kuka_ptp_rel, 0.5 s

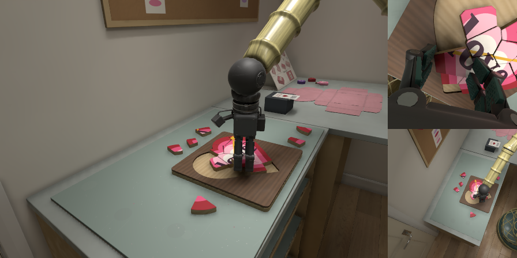R joints 140 17 44 119 125 55 51, 592 -17 71, 2 -8 -100, 33 -94 9, 66. Torso joints 520. Camera 409 546 417, 47 -78 -40, -86 -50 -4

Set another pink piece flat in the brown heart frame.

PTP_REL {A1 -0.50, A2 -0.16, A3 -0.23, A4 0.08, A5 -0.60, A6 -0.53, A7 -0.08}
GRIP(56.4)
